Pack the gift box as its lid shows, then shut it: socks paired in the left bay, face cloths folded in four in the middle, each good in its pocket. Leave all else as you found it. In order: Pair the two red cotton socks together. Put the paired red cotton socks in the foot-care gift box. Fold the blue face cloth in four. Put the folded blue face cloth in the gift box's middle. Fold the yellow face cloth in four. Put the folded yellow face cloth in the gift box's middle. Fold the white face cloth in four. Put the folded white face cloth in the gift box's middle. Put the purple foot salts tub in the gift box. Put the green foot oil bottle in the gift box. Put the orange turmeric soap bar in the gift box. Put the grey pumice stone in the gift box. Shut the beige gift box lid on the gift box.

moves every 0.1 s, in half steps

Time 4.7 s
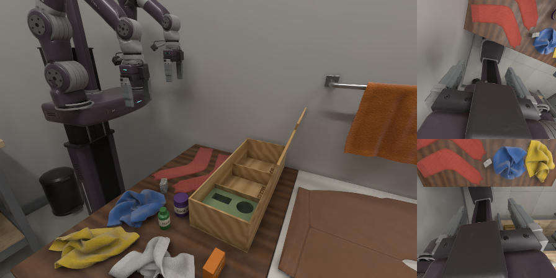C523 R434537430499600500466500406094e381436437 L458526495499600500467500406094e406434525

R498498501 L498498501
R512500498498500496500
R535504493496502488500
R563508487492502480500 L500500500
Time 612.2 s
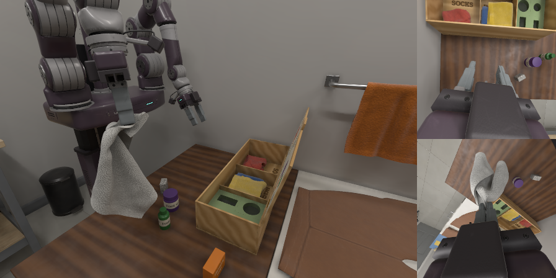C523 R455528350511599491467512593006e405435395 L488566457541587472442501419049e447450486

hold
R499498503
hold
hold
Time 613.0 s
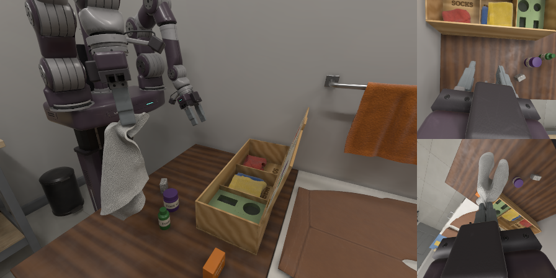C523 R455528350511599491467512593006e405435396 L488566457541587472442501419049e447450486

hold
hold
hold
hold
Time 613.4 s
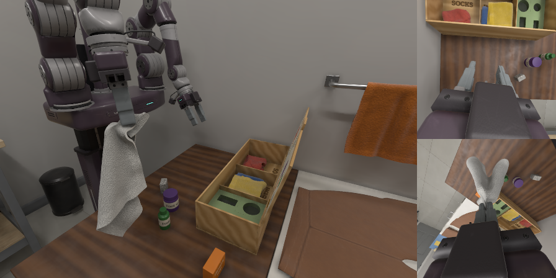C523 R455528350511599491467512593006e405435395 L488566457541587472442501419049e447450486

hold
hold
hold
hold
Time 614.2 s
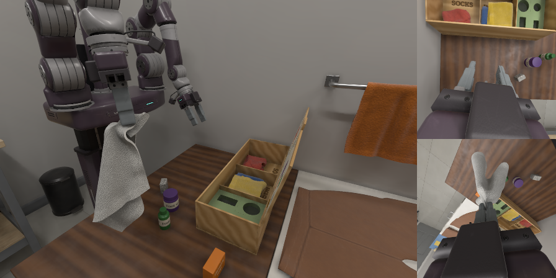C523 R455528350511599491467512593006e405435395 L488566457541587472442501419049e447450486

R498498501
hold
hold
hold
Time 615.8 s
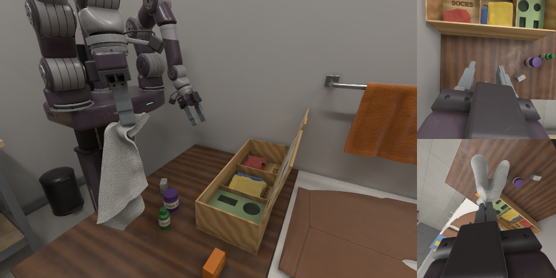C523 R455528350511599491467512593006e405435395 L488566457541587472442501419049e447450486

hold
hold
hold
hold
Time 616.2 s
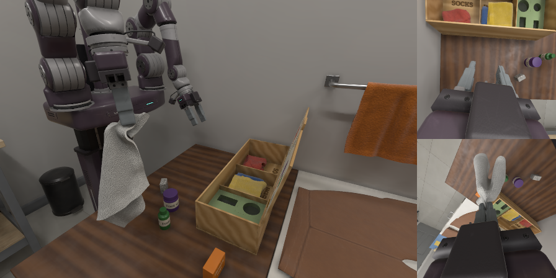C523 R455528350511599491467512593006e405435395 L488566457541587472442501419049e447450486

hold
hold
hold
hold
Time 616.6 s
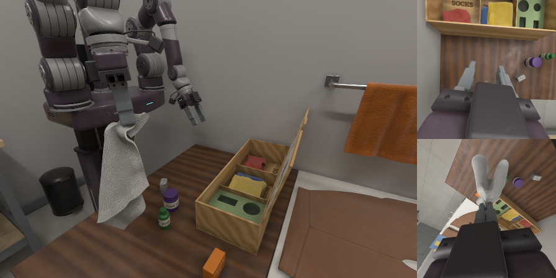C523 R455528350511599491467512593006e405435395 L488566457541587472442501419049e447450486

hold
hold
hold
hold
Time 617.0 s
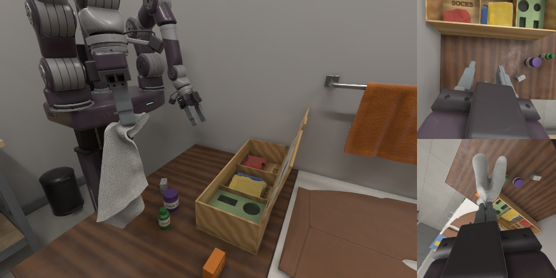C523 R455528350511599491467512593006e405435395 L488566457541587472442501419049e447450486

hold
hold
hold
hold
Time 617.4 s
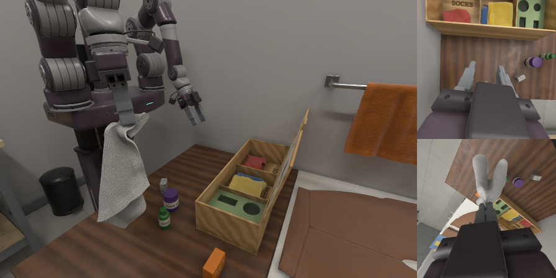C523 R455528350511599491467512593006e405435395 L488566457541587472442501419049e447450486

hold
hold
hold
hold
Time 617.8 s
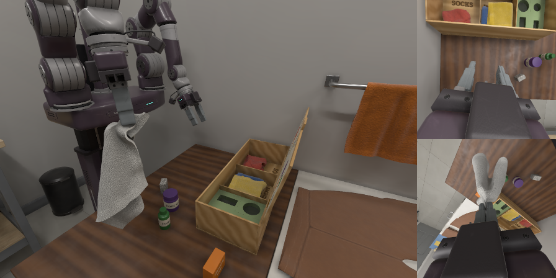C523 R455528350511599491467512593006e405435395 L488566457541587472442501419049e447450486

hold
hold
hold
hold
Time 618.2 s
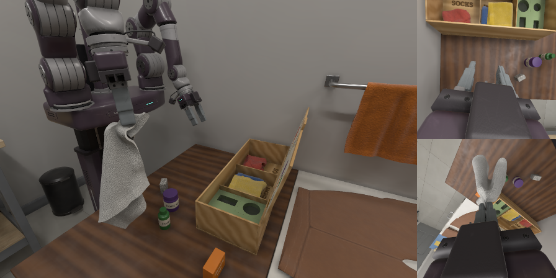C523 R455528350511599491467512593006e405435395 L488566457541587472442501419049e447450486

hold
hold
hold
hold
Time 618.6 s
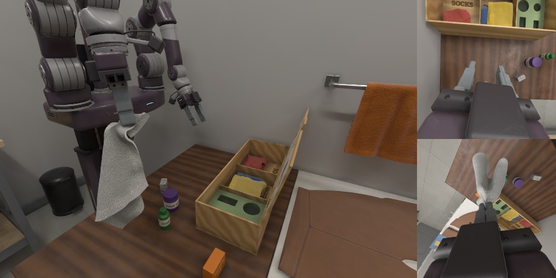C523 R455528350511599491467512593006e405435395 L488566457541587472442501419049e447450486

hold
hold
hold
hold
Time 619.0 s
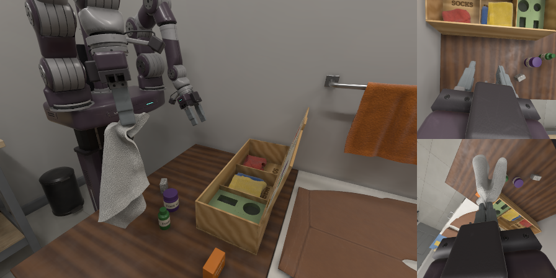C523 R455528350511599491467512593006e405435395 L488566457541587472442501419049e447450486

hold
hold
hold
hold
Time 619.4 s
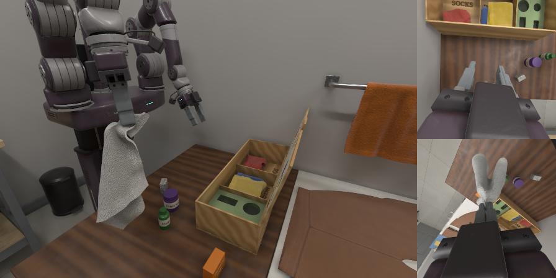C523 R455528350511599491467512593006e405435395 L488566457541587472442501419049e447450486

hold
hold
hold
hold
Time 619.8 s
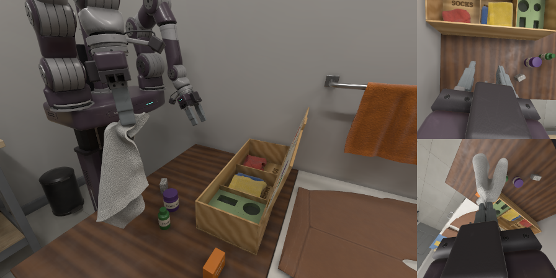C523 R455528350511599491467512593006e405435395 L488566457541587472442501419049e447450486

hold
hold
hold
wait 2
R501494520499492503500 L497500499
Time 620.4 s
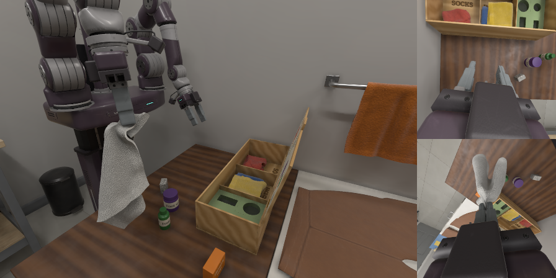C523 R455528350511599491466512593006e405435395 L488566457541587472442501419049e447450486

R505488540500486504500 L498502496497502499500
R509484552500482504500 L498504496496502497500
R510484553502480504500 L499504498496502497500
R511488555502478504500 L496504497496502497500
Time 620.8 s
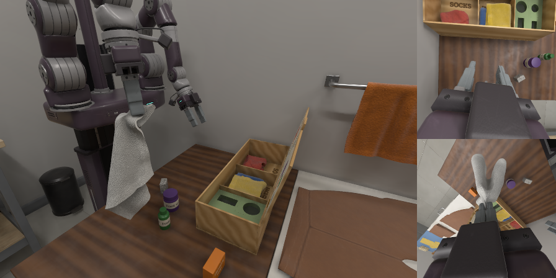C523 R457525361509599492454511588006e404434400 L488567456542586469441500420049e447451485

R514490556502478504500 L498504496498502496500
R515492558504476503500 L497504495497502495500
R517494559504476503500 L497504495
R521496561501474502500 L497504495496502497500
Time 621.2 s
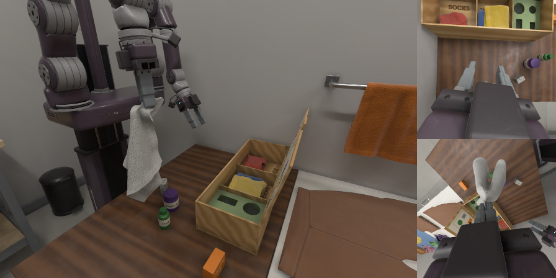C523 R461524373508600495439509579006e404433404 L487568455544584468440500420049e448452484

R524498562501474502500 L499504494496502497500
R527500565504474503500 L498506496495502496500
R530504566504472503500 L497506495
R534508568502470504500 L497504495498502496500
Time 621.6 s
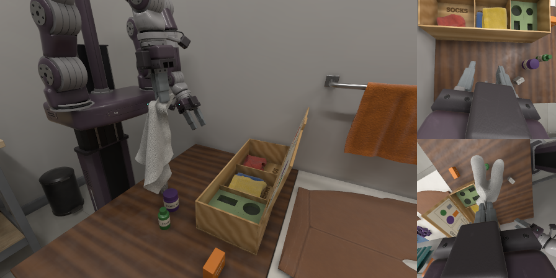C523 R467525386506600497425507566006e407433408 L487570453545582465439500421049e449454483

R532510569502470504500 L497504495496502497500
R533514571502470504500 L497506495495502496500
R534516568501470502500 L497506495495502496500
R533518566501470502500 L497506495498504496500
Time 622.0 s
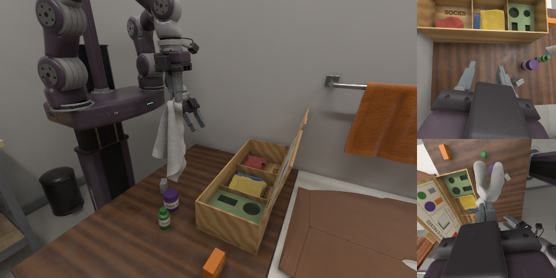C523 R474528400504600498412505548006e413435411 L487571452547580462438500422049e450456482

R533518564504472503500 L497504495498502496500
R533520559504474503500 L496504493496502497500
R532522553501476502500 L496504493495502496500
R530526550500478500500 L499504494
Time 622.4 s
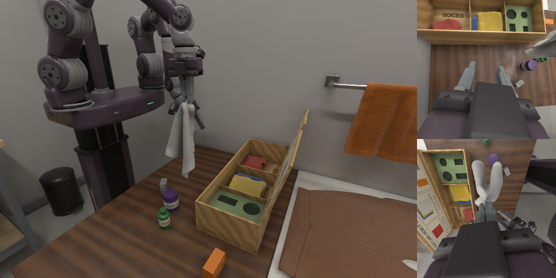C523 R481532412502600499405502531006e420438415 L487572451548578460436500423049e451458481

R531528547501478502500 L497504495498502496500
R531530542501480502500 L497504495496502497500
R532532540501480502500 L497504495496502497500
R530534536500482500500 L497504495496502497500
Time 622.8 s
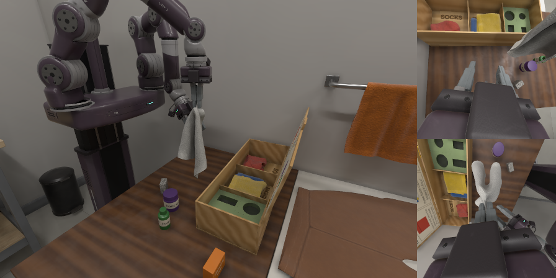C523 R488539421500600499401500517006e429444418 L487574450549576458435499424049e451460480

R528534533500484500500 L497504495498502496500
R527534529500484500500 L495504496498502496500
R524530524502486499500 L495502496
R514518513502492499500 Le556504448
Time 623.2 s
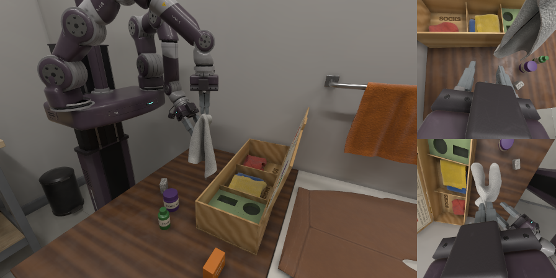C523 R494546426499600500400499507006e436450422 L487575449550575456435500424049e452462479

R503504505 L497498499499500498500
L497498499
hold
hold
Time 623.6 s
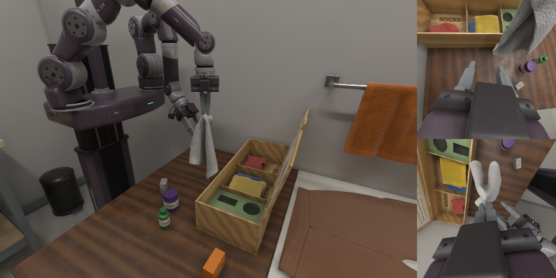C523 R494546427500600500400500507006e437451422 L487575449551574456435500424049e452463478

Le557496454
R498498496 L497498499
hold
R496498497 L496496497
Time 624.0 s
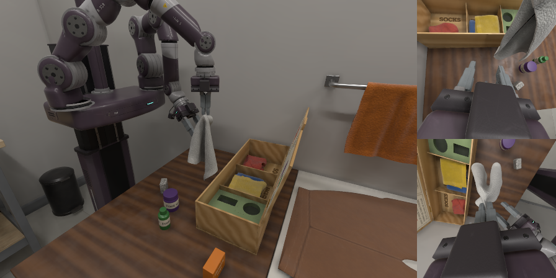C523 R494546426500600500400500507006e437451422 L487575448551574456435500424049e452463478

Le555496453
L497498499
Le557498454
hold
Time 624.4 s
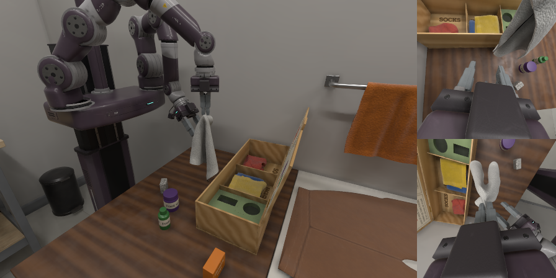C523 R494546426500600500400500507006e437451422 L487574448551574456435500424049e452462478

hold
hold
hold
hold
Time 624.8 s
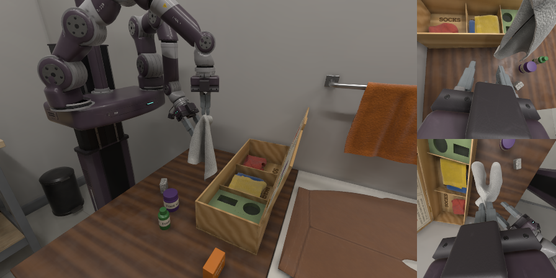C523 R494546426500600500400500507006e437451422 L487574448551574456435500424049e452462478

hold
hold
hold
hold
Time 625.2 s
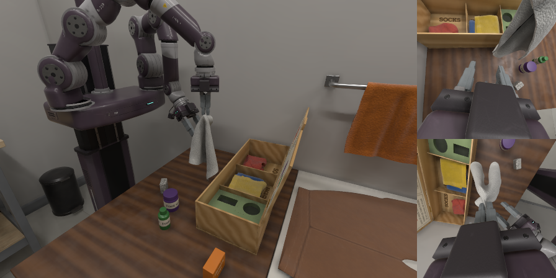C523 R494546426500600500400500507006e437451422 L487574448551574456435500424049e452462478

hold
hold
hold
hold
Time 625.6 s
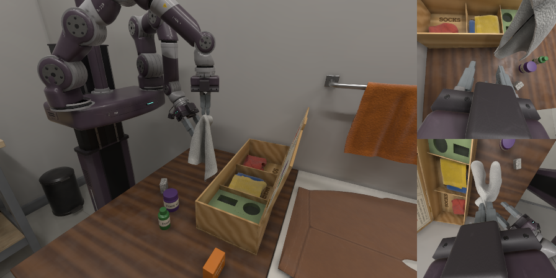C523 R494546426500600500400500507006e437451422 L487574448551574456435500424049e452462478

hold
hold
hold
hold
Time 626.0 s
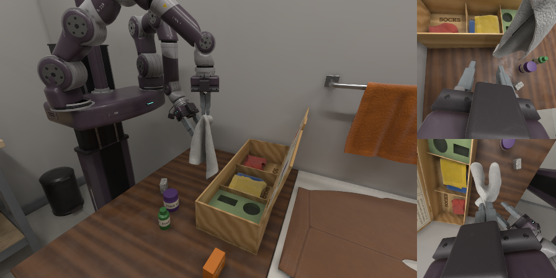C523 R494546426500600500400500507006e437451422 L487574448551574456435500424049e452462478

hold
hold
hold
hold
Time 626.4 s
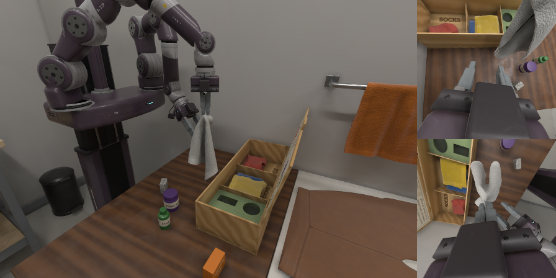C523 R494546426500600500400500507006e437451422 L487574448551574456435500424049e452462478

hold
hold
hold
hold
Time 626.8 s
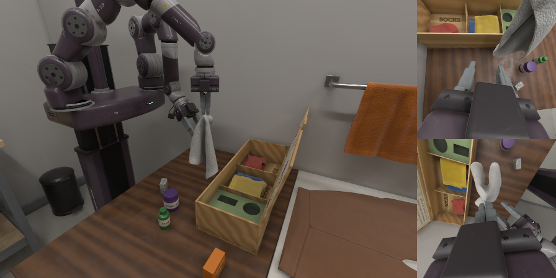C523 R494546426500600500400500507006e437451422 L487574448551574456435500424049e452462478

hold
hold
hold
hold
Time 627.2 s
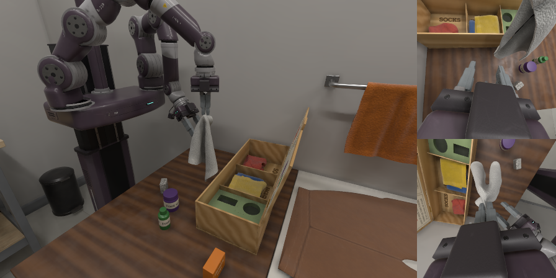C523 R494546426500600500400500507006e437451422 L487574448551574456435500424049e452462478

hold
hold
hold
hold
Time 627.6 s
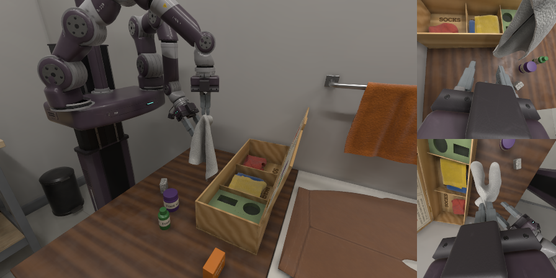C523 R494546426500600500400500507006e437451422 L487574448551574456435500424049e452462478

hold
hold
hold
hold
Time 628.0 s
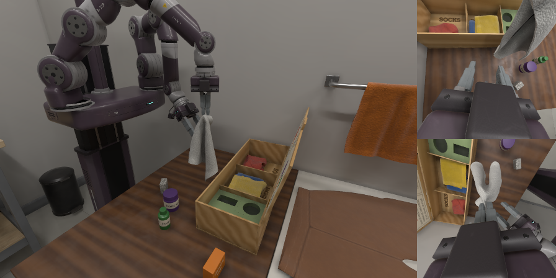C523 R494546426500600500400500507006e437451422 L487574448551574456435500424049e452462478

hold
hold
hold
hold
hold
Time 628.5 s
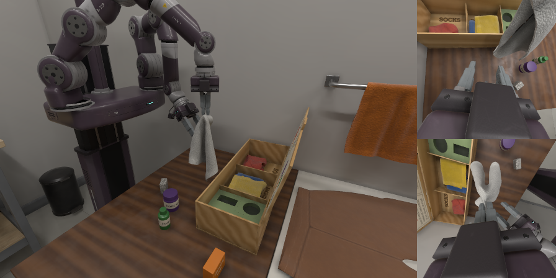C523 R494546426500600500400500507006e437451422 L487574448551574456435500424049e452462478

hold
hold
hold
L502504495495502494497
L506512490490504489492e522532486
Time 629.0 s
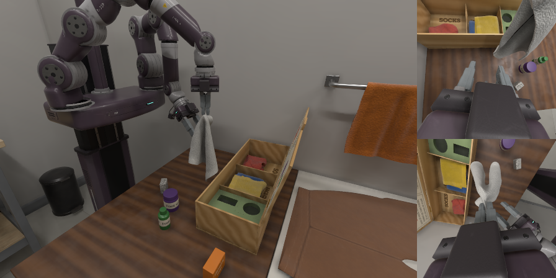C523 R494546426500600500400500507006e437451422 L487575448551573455434500425046e452463478

Re500500500 L510516488488504486500e527542479
L510516485488502486497e525544478
Re497502499 L511516483488502486500e524546476
Re500500500 L511516483488502486500e527548474
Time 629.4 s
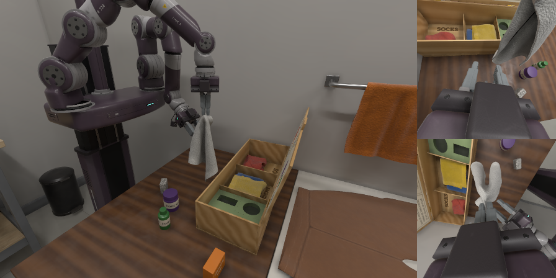C523 R494546426500600500400500507006e436451421 L490579445557564448433500426038e458473474

Re502496499 L513516482489502488500e528546472
L515518481493500490500e526544473
Re500502500 L517518477494500492500e520538478
Re500498500 L518516475495500494497e518534479
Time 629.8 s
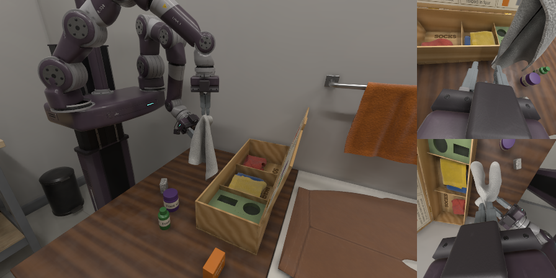C523 R494546426500600500400500507006e436451422 L494583441561556444432501427038e463482468

L518514475493500495497e523530479
L519514476495500496497
L521514475496500497500
L517510477
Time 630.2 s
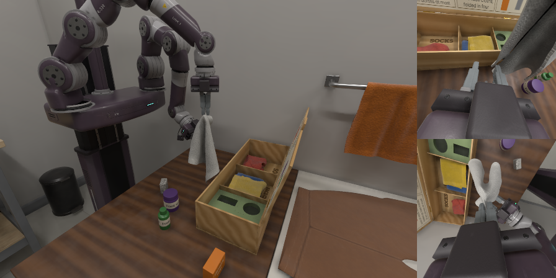C523 R494546426500600500400500507006e436451422 L498586435563552442432500427035e466487464

L510506488
hold
L498498501
hold
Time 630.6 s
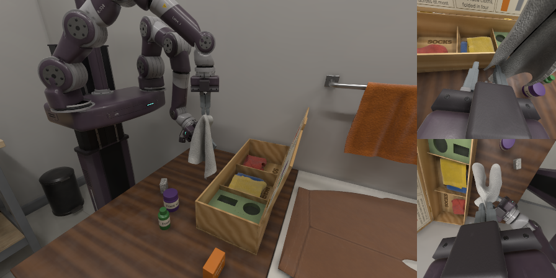C523 R494546426500600500400500507006e436451422 L500587434563552442432500427035e467488464

hold
hold
hold
hold
